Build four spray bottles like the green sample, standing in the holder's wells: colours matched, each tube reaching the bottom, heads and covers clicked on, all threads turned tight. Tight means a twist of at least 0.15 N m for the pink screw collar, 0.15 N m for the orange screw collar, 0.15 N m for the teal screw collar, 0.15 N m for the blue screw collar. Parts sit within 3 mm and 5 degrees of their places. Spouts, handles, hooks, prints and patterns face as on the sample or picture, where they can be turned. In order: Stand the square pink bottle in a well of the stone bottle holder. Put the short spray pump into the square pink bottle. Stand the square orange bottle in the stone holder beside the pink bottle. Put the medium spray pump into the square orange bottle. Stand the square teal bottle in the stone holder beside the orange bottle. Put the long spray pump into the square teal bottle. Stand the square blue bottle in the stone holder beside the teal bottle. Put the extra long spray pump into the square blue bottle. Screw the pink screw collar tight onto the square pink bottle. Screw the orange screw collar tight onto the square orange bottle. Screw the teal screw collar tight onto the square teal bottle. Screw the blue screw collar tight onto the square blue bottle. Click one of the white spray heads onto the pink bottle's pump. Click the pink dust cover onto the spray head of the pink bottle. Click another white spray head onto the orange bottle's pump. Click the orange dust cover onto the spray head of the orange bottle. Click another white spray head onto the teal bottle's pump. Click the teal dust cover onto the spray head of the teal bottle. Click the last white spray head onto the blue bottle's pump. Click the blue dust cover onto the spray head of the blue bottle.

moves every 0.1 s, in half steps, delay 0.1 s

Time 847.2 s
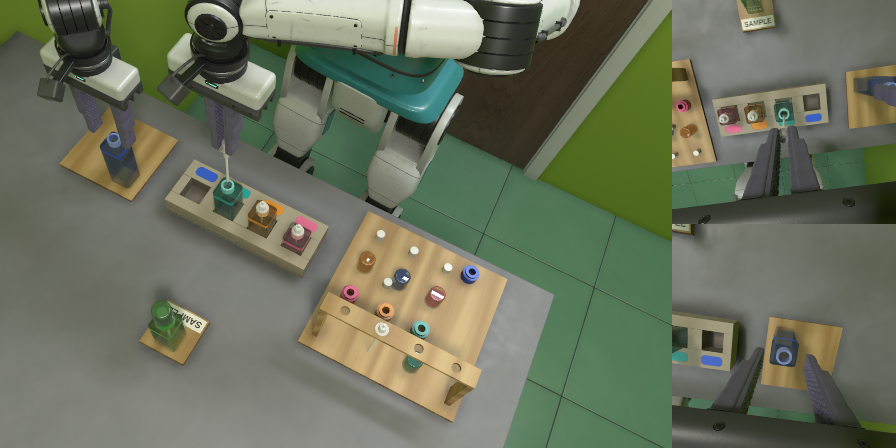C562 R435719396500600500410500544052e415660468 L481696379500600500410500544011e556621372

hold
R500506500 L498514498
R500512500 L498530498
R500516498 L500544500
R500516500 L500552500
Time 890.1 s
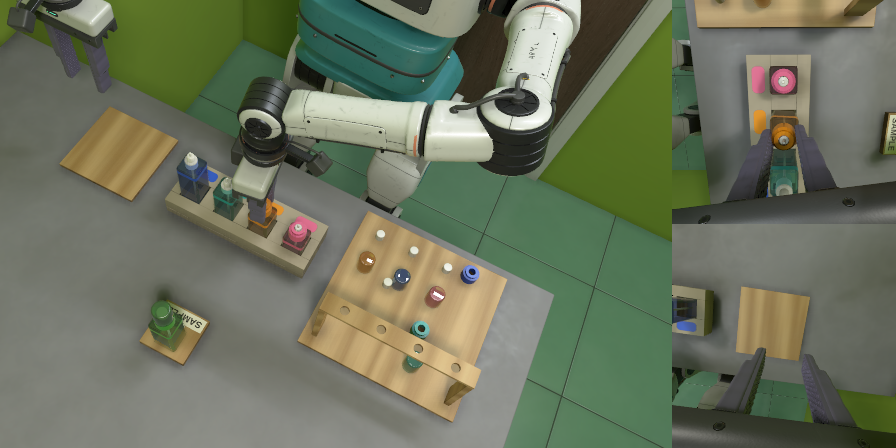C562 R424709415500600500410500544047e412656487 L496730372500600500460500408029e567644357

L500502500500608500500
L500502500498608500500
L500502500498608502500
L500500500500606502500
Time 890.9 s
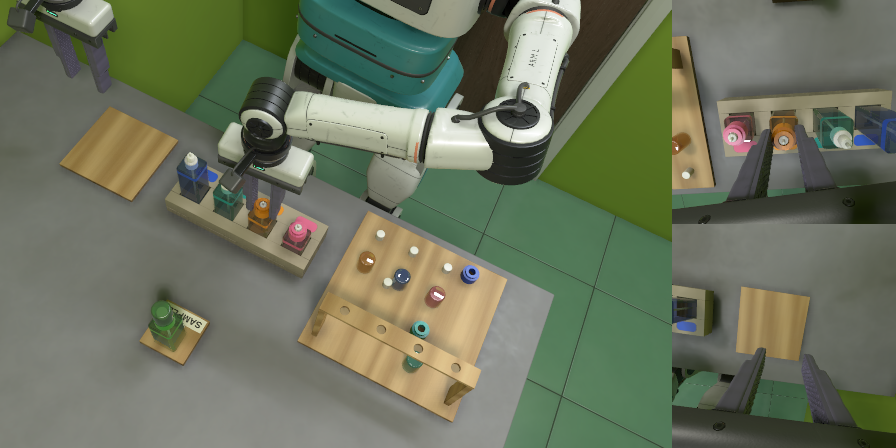C562 R424709415500600500410500544047e412656487 L496730372500600500416500554029e569649356

L500502498500608500500
L498502500498606500500
L498502500498598502500
L500500498500562502500
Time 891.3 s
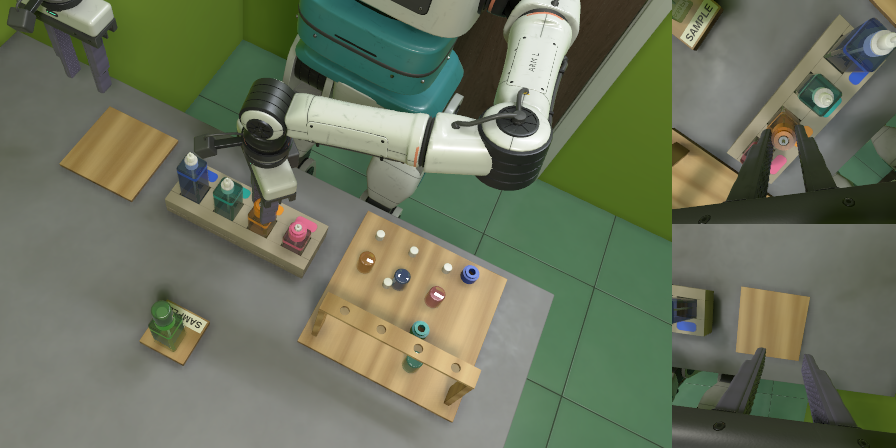C562 R424709415500600500410500544047e412656487 L496730372500600500481500598029e569651355

hold
L498500500500504500500
hold
hold
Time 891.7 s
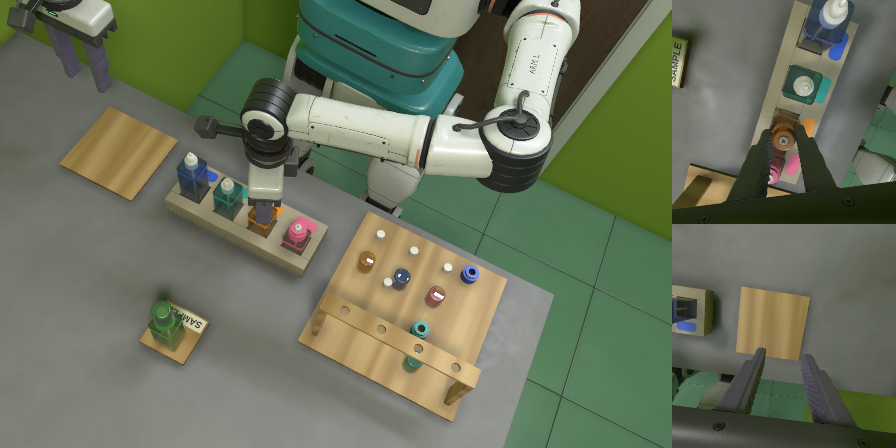C562 R424709415500600500410500544047e412656487 L496730372500600500500500600029e569651355

L500500500500500502510
L500500500500500502508
hold
hold
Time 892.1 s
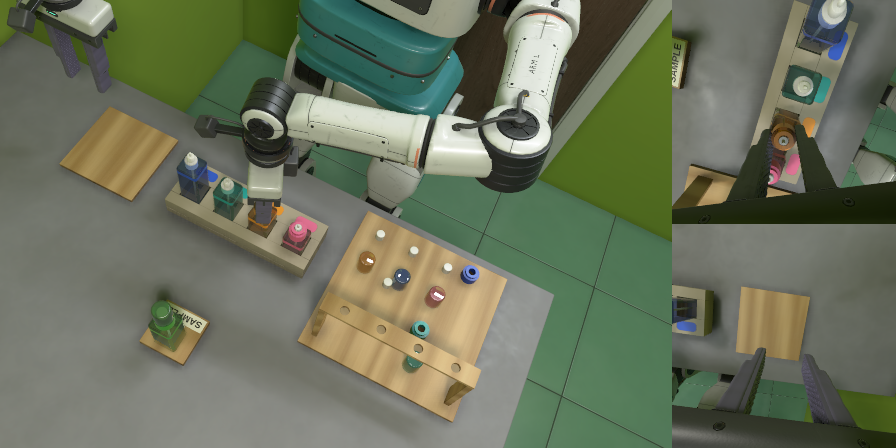C562 R424709415500600500410500544047e412656487 L496730372500600500500500600032e569651355

L500500500500492500500
L500500500500454500500e498490502
L500500500500414500500
L500500500500396500500
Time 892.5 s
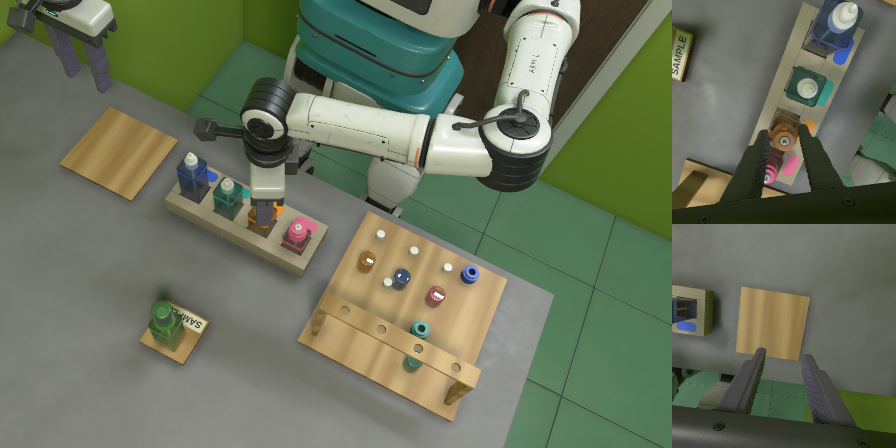C562 R424709415500600500410500544047e412656487 L496730372500600500476500597037e569650355

L500500500500392500500
L500500500500392500500
L500500500502392500500
L500500500502392500500e498490502
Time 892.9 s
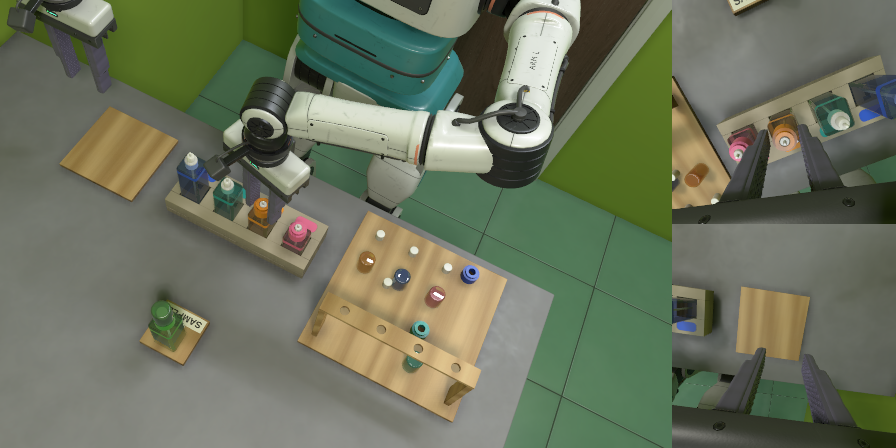C562 R424709415500600500410500544047e412656487 L496730372500600500418500558037e569649355

L500502500500392500500
L500500500500392500500
L498500500500392500500
L500500500500392500500
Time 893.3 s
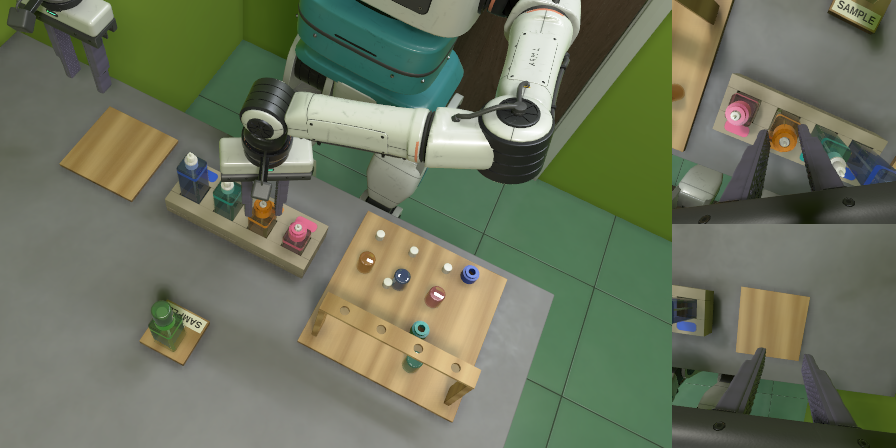C562 R424709415500600500410500544047e412656487 L496730372500600500405500469037e568647356

L500500500500392500500e495488503
L500500500500392500500
L500500502500392500500
L500500500500392500500
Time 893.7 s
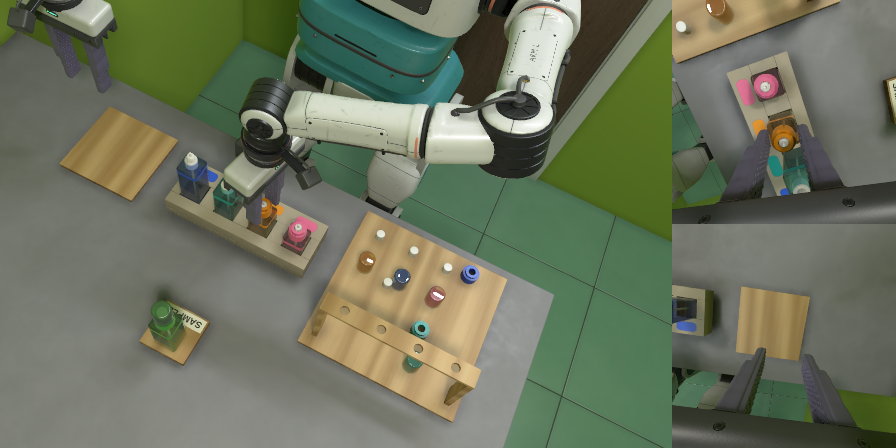C562 R424709415500600500410500544047e412656487 L496730372500600500458500409037e568645357

L500500500500394500500e497484504
L500500500500394500500
L498500500500392500500
L500500500500392500500
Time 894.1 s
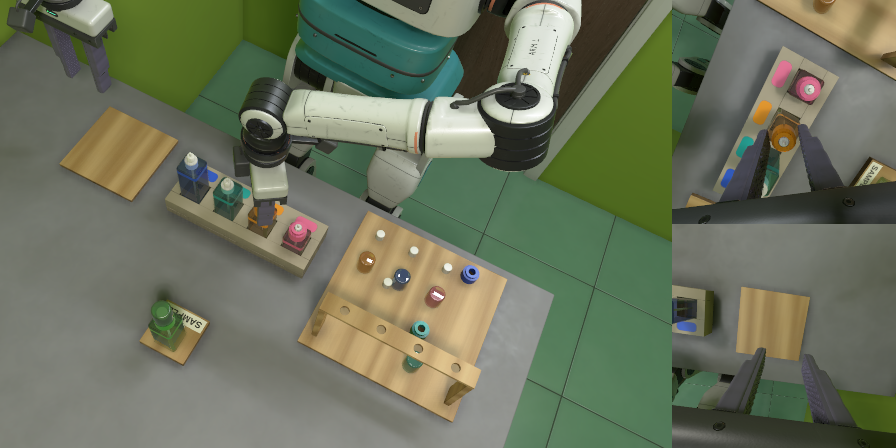C562 R424709415500600500410500544047e412656487 L496730372500600500527500404037e567642357

L500500500500392500500
L500500500500392500500e497482506
L500498500500392500500
L500500500500392500500
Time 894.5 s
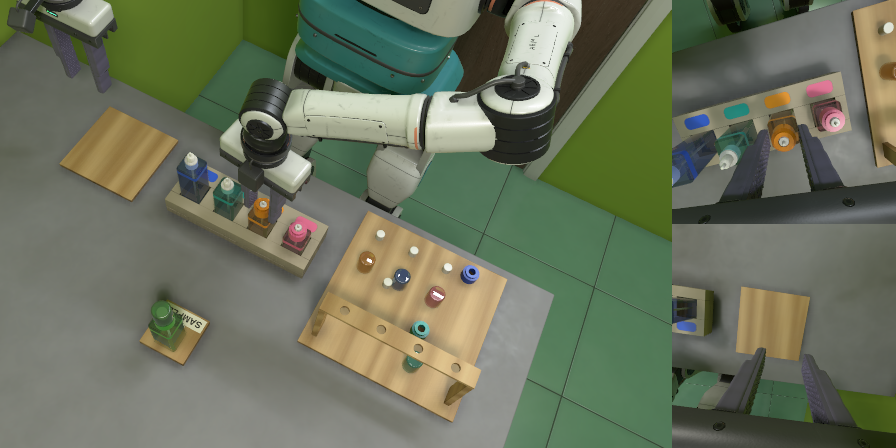C562 R424709415500600500410500544047e412656487 L496730372500600500593500464037e566638358

L500500500500392500500
L500500500500392500500
L498500500500392500500
L500500500500392500500e490476513
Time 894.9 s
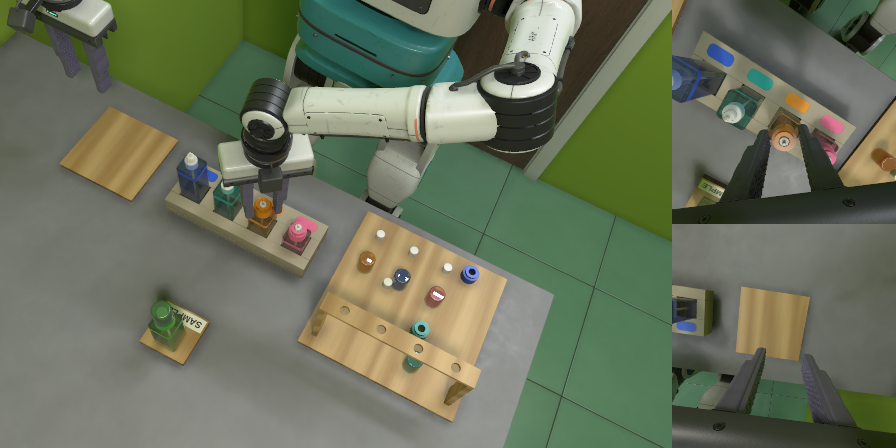C562 R424709415500600500410500544047e412656487 L496730372500600500594500534037e566636359

L500500500500400500500
L500500500500438500500
hold
hold
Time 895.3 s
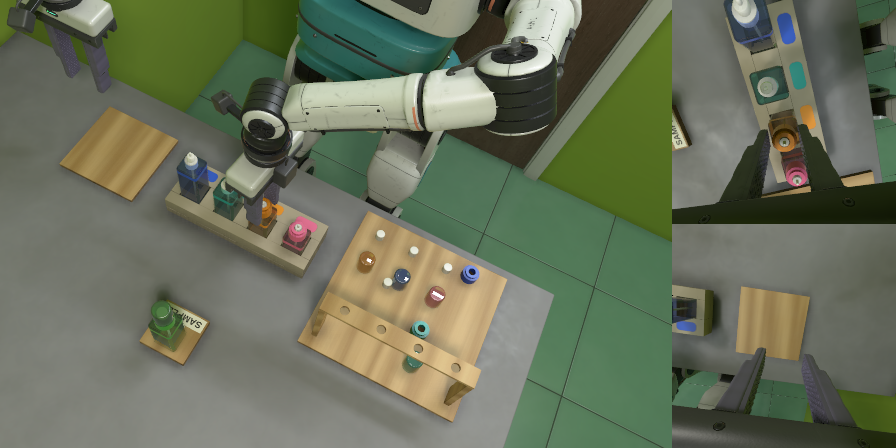C562 R424709415500600500410500544047e412656487 L496730372500600500551500586037e564632361

L500500500500500500485
hold
hold
hold
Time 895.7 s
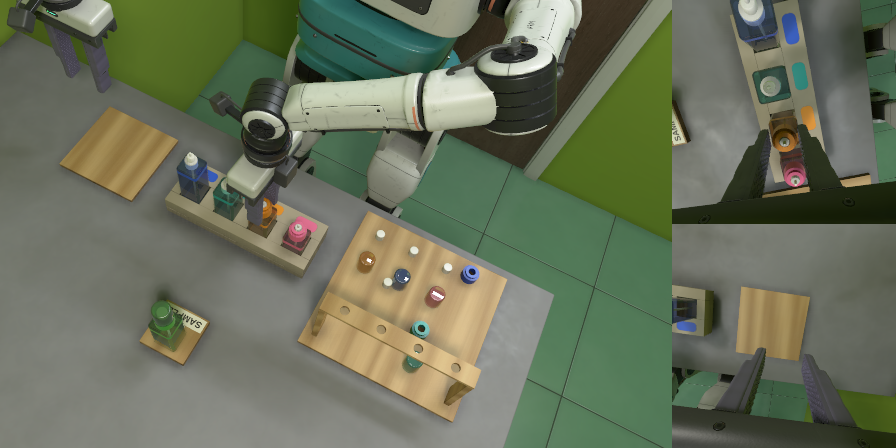C562 R424709415500600500410500544047e412656487 L496730372500600500551500586030e564632361

L500500500500508500500
L500500500500546500500
L500500500500588500490
L500500500500606500500
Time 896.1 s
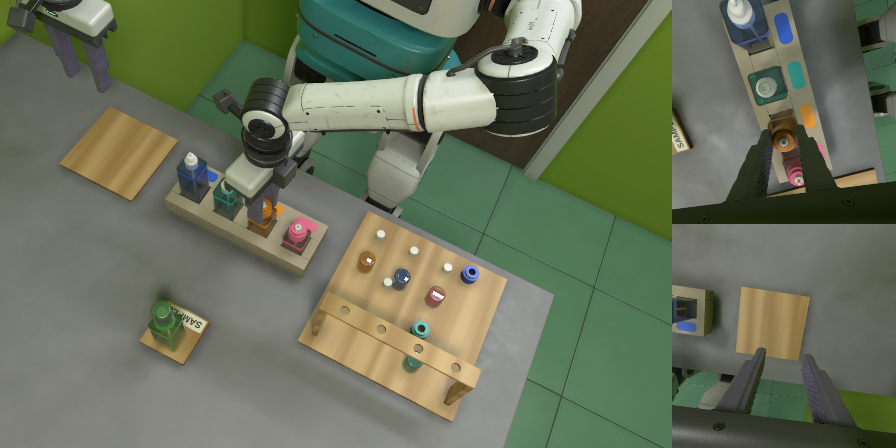C562 R424709415500600500410500544047e412656487 L496730372500600500563500578029e564633361

L500500500500608500500
L500500500500610500500
L500500500500610500500
L500500500500610500500
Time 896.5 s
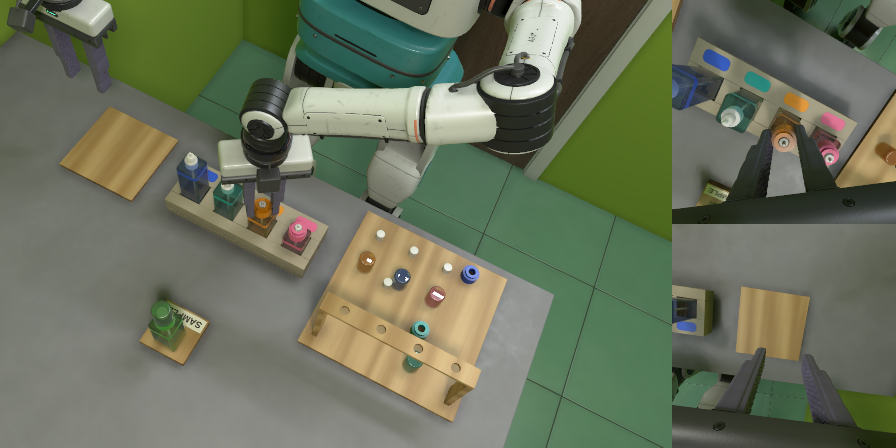C562 R424709415500600500410500544047e412656487 L496730372500600500600500507029e566637359

L500500498498610500500
L500500498498608500500e505508497
L500500498500608500500
L500500498500610500500
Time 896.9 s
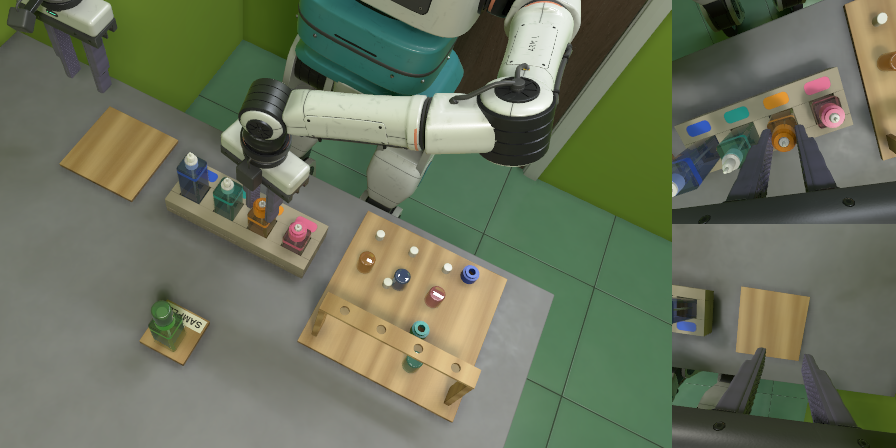C562 R424709415500600500410500544047e412656487 L496730372500600500573500431029e567641358

L500502498498610502500
L500502500498610502500
L500500498498610500500e502506498
L498500498500610500500
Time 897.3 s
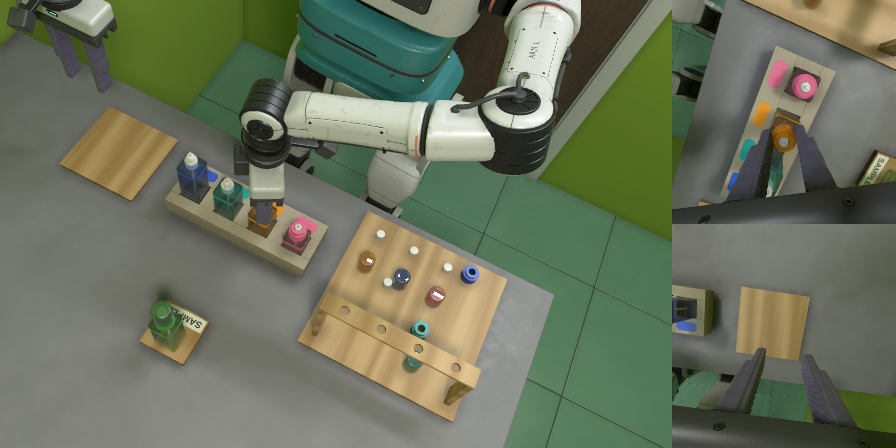C562 R424709415500600500410500544047e412656487 L496730372500600500498500400029e568644357

L498500498500610500500
L500500500498608502500
L500500500498608502500
L498500500500610502500e498504500
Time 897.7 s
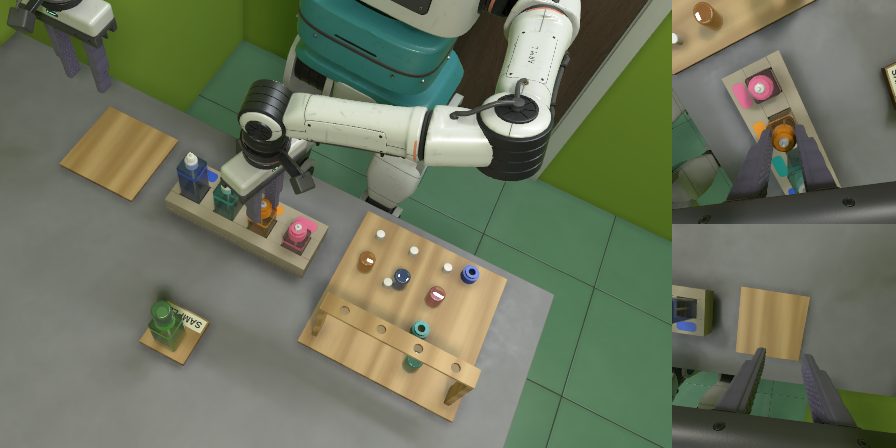C562 R424709415500600500410500544047e412656487 L496730372500600500425500434029e568647356

L498500498500610500500
L498500500500610500500
L498500500500610502500
L500500500500610502500
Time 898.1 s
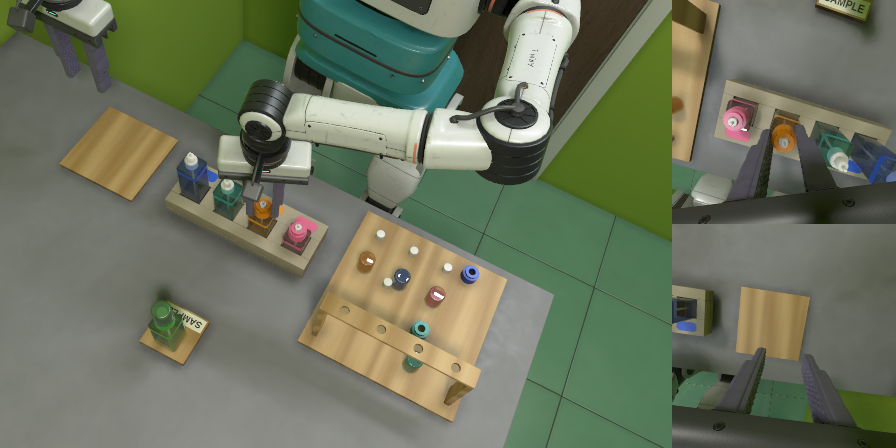C562 R424709415500600500410500544047e412656487 L496730372501600501401501512029e568648356

L500502500500610502500
L498502500500610502500
L498500500500610500500e500500500
L498500502500610500500
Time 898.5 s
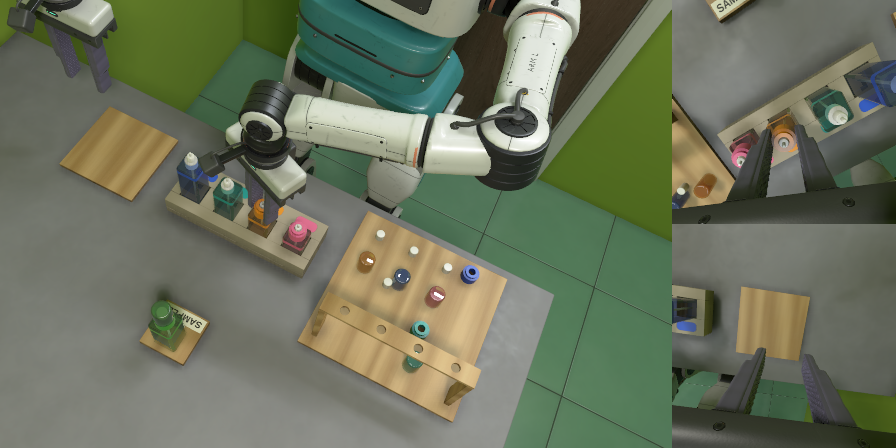C562 R424709415500600500410500544047e412656487 L496731372500600500451500587029e568650355

L500500502500602502500
L500500500500562502500
L500500500500522500500
L500500500500504500500
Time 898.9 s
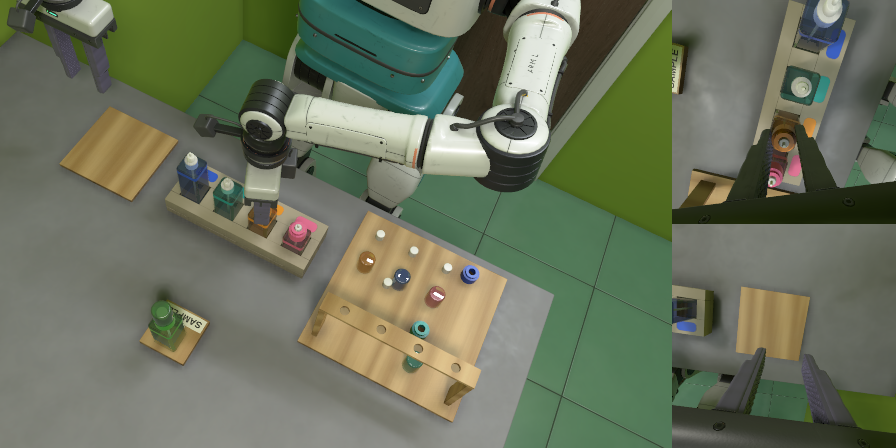C562 R424709415500600500410500544047e412656487 L496731372500600500507500600029e568651355

hold
L500500500500500500510
L500500500500500500508
hold
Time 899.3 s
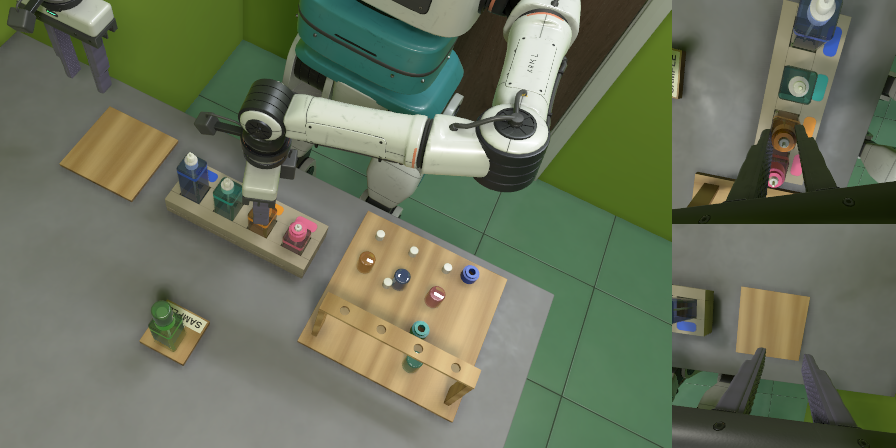C562 R424709415500600500410500544047e412656487 L496731372500600500508500600029e568651355

hold
L500500500500492500500
L500500500500458500500
L500500500500424500500
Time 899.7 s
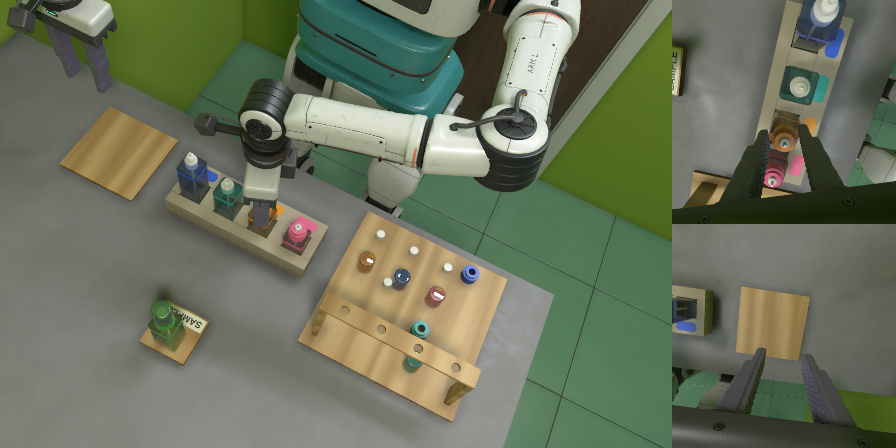C562 R424709415500600500410500544047e412656487 L496731372500600500502500600037e568651355

L500500500500408500500
L500500500500406500500e498492502
L500500500500404500500
L500500502502404502500
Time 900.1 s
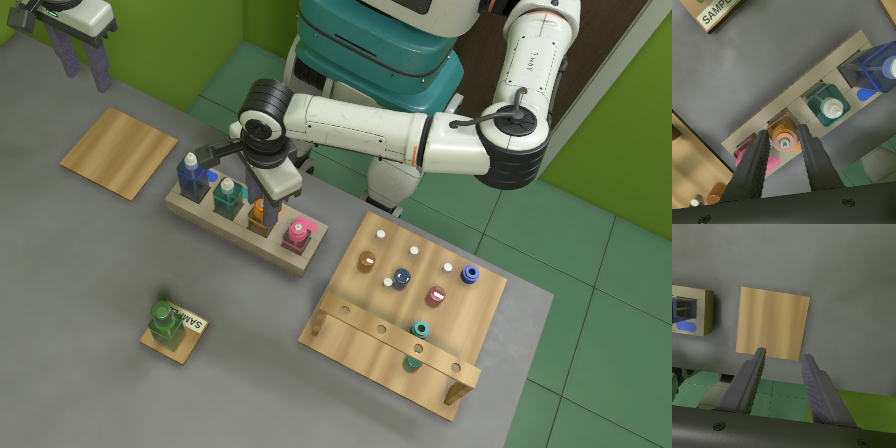C562 R424709415500600500410500544047e412656487 L496731372500600500438501578037e568650355

L500500500500404502500
L500500498500404500500e498490502
L500500500500406500500
L500500500502406500500
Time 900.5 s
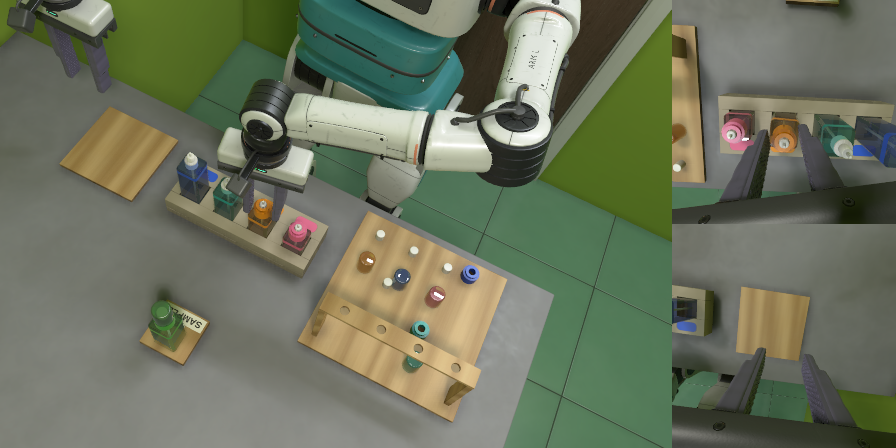C562 R424709415500600500410500544047e412656487 L496731371500600500401500517037e568649356

L500500502502404500500
L500500500500404500500
L500500500500404500500e495486503
L500500500500412500500
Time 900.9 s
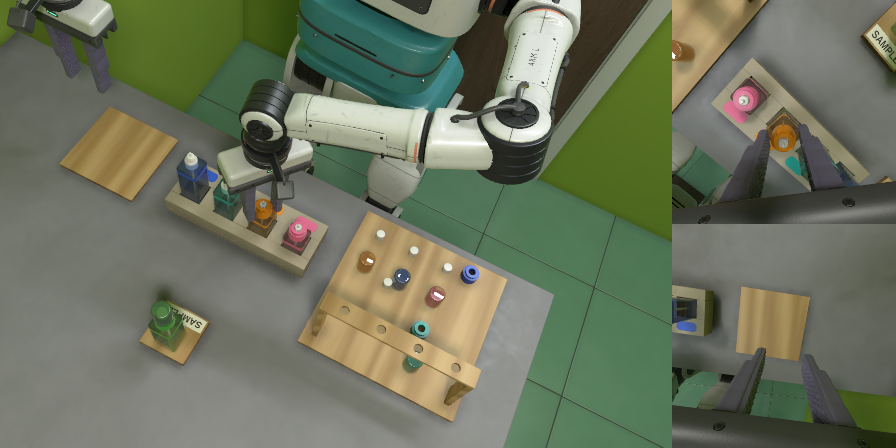C562 R424709415500600500410500544047e412656487 L496731372500600500420500439037e568647356

L498500500500446500500
L500500500500480500500
hold
L500500500500500500484
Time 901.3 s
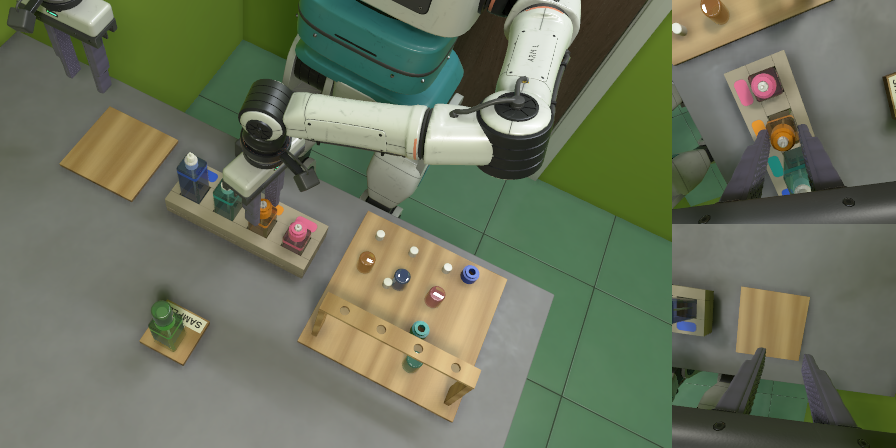C562 R424709415500600500410500544047e412656487 L496731372500600500438500422037e568646356

hold
hold
hold
hold
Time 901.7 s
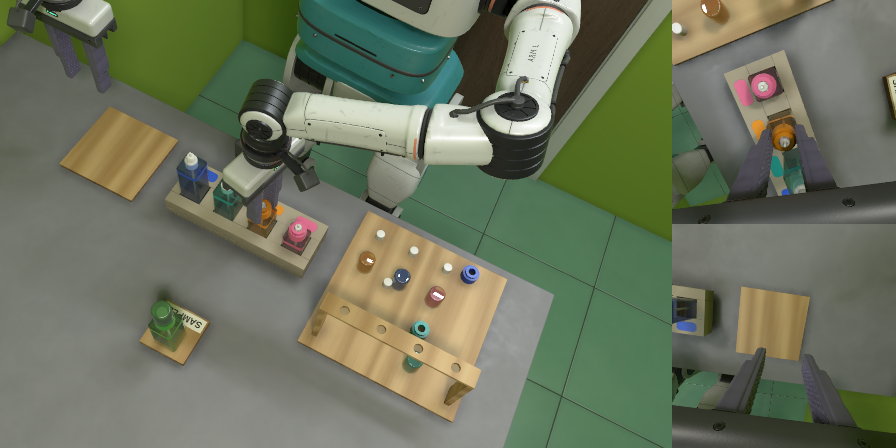C562 R424709415500600500410500544047e412656487 L496731372500600500438500422029e568646356

hold
L500500500500508500500
L500500500500542500490
L500500500500580500500
L500500500500596500500
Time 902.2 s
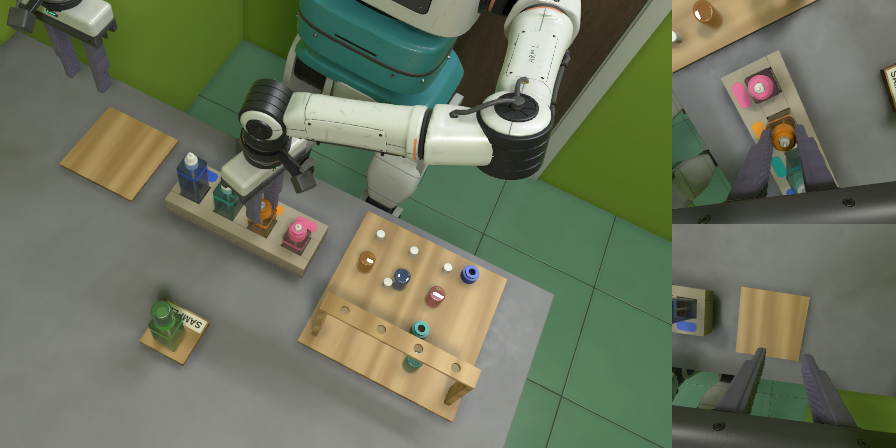C562 R424709415500600500410500544047e412656487 L496731372500600500428500431029e568646356

L500500500500598500500
L500500500500598500500
L500500500500598500500
L500500498500598500500
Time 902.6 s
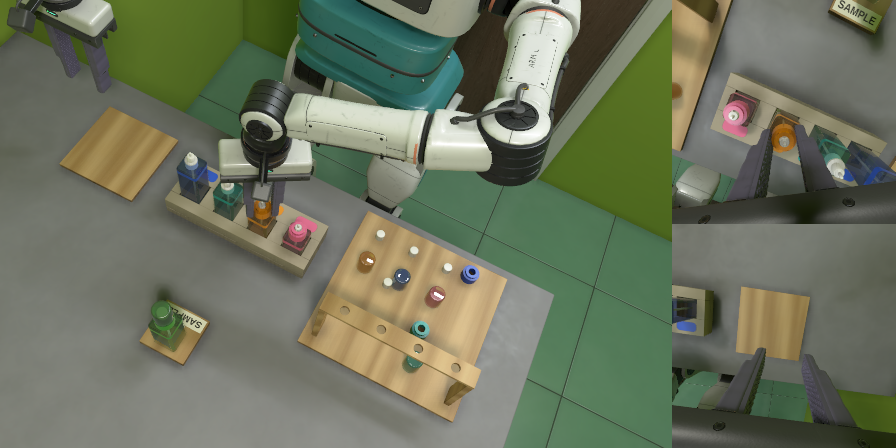C562 R424709415500600500410500544047e412656487 L496731372500600500400500507029e568649356

L500500498498600500500e500500500
L500500498498600500500
L500500502500602500500
L502500502500602500500
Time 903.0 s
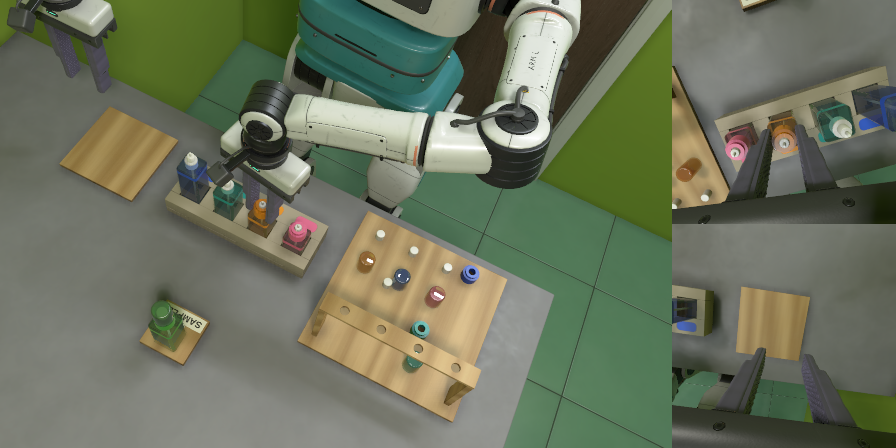C562 R424709415500600500410500544047e412656487 L496731372500600500431500572030e568650355

L500500500500594500500
L500500500500558500500
L500500500500524500500
hold
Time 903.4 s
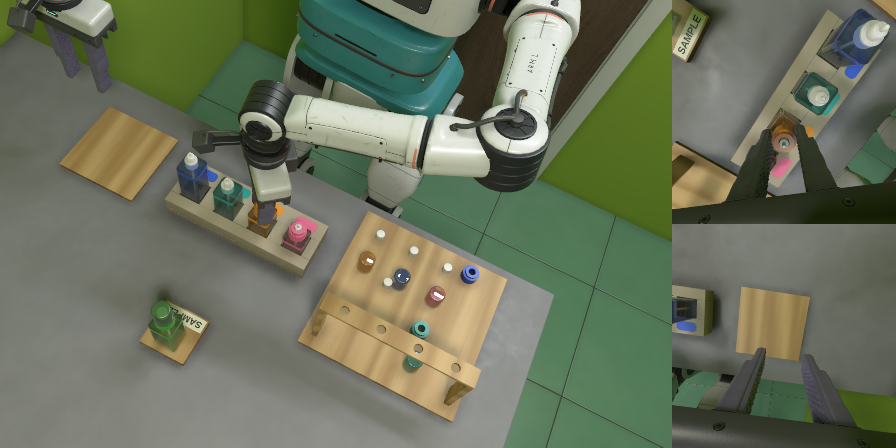C562 R424709415500600500410500544047e412656487 L496731372500600500477500597029e569651355

hold
L500500500500496500500
L500500500500490500510
L500500500500490500508
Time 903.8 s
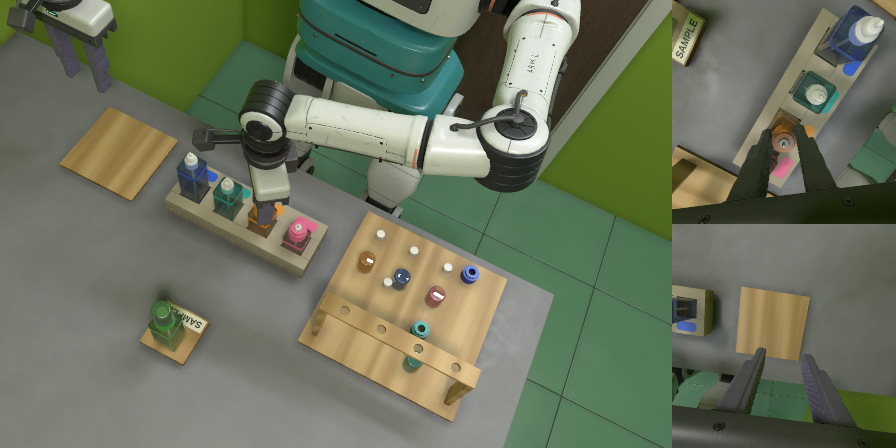C562 R424709415500600500410500544047e412656487 L496731372500600500476500597029e569651355

hold
hold
hold
hold
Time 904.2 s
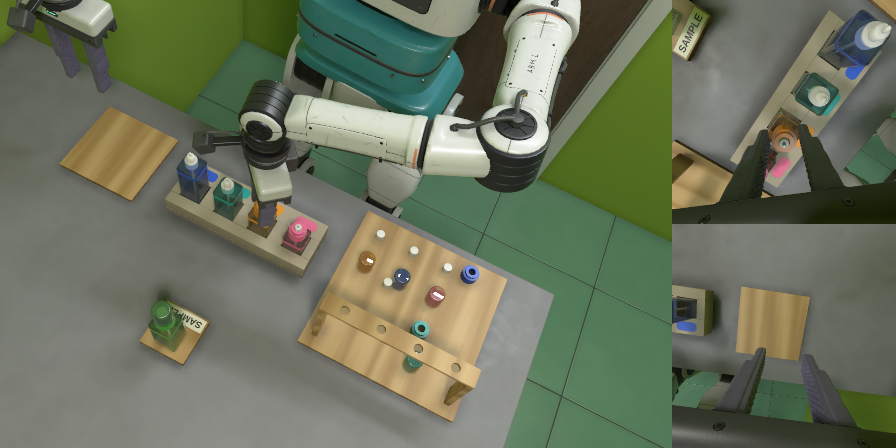C562 R424709415500600500410500544047e412656487 L496731372500600500472500596037e569651355

L500498500
L500486500
L502472498
L513454492500498500500
L526444483500490500500
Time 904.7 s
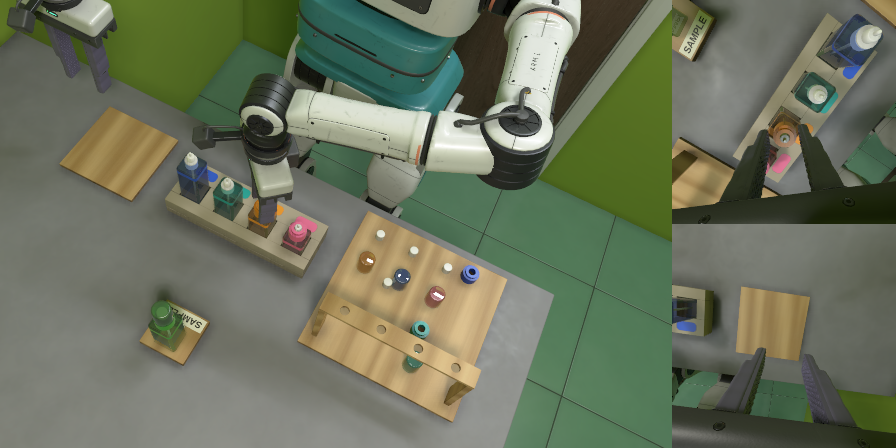C562 R424709415500600500410500544047e412656487 L497725371500600500471500596037e570648355

L548462472500464500500e552468491
L566488461500434500500
L577508452500412498500
L582518449500398498500
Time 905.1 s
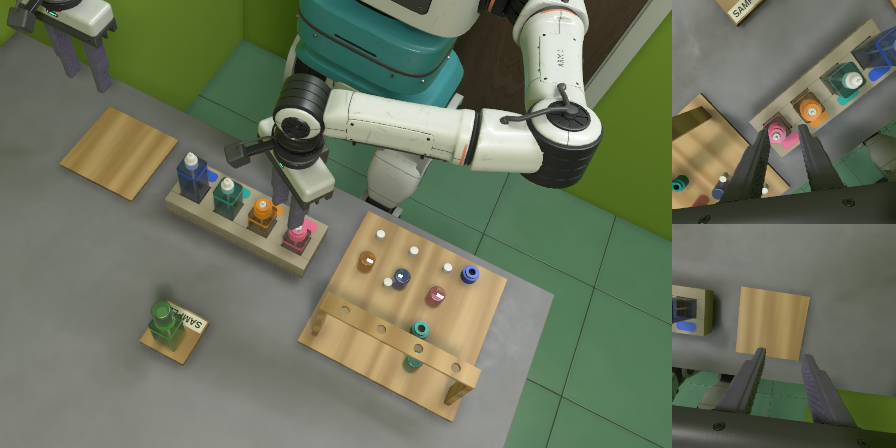C562 R424709415500600500410500544047e412656487 L510720363500600500432500574037e584644352

L581524451500394500500
L581526451500394500505
L581528451502394498500e574504504
L579528450502394500500
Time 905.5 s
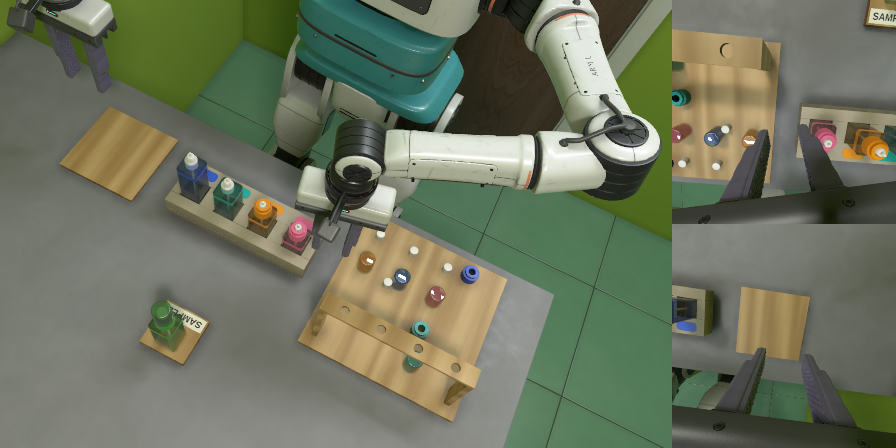C562 R424709415500600500410500544047e412656487 L528726351500600500400500502037e603646352

L579528450500394500500
L581530451500394498500
L581530451500394498500
L579528450500394500500
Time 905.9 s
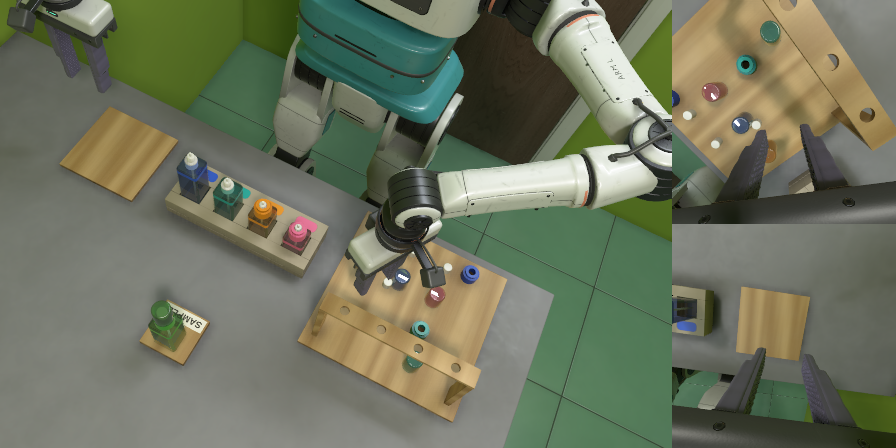C562 R424709415500600500410500544047e412656487 L546732340500600500430500429042e618649355

L577528454500394500500e552506519
L570530457500400498500e544504518
L555530465498424498500
L540534475498450498500
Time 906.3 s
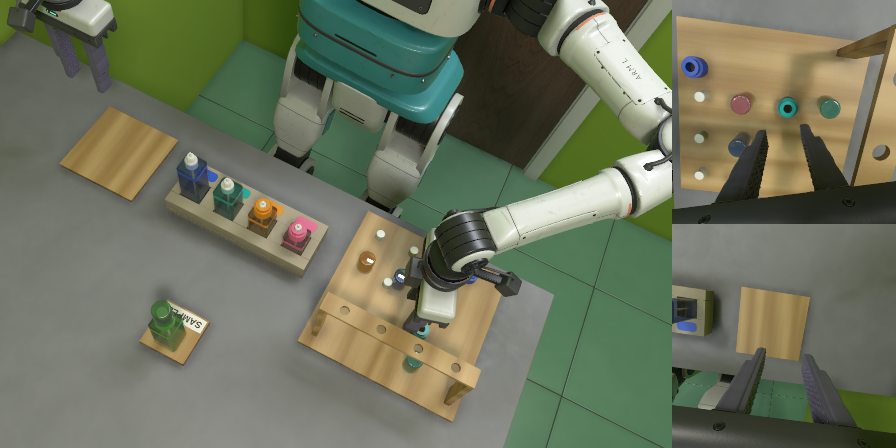C562 R424709415500600500410500544047e412656487 L561739331500600500494500400042e628652358

L522530485500476500500
L509522495500494500500
L502510498
hold
